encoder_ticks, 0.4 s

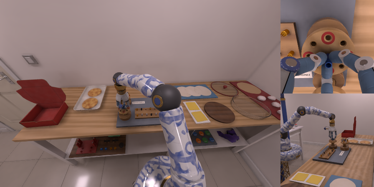R joints -24 39 27 75 -18 70 -20, 475 355 133, 2 1 -100, 32 95 2, 6, tips 0 -9 145, 11 6 145, -10 5 145. Torso joints 514. Base. Camera 21 162 687, 74 11 -66, 15 -99 0
1771,2486,2351,2899,1848,2840,1824,6,0,-9,145,11,6,145,-10,5,145,514,0,0,2048

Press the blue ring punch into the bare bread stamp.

1769,2499,2347,2904,1845,2829,1826,6,0,-10,145,11,6,146,-11,6,145,513,0,0,2048
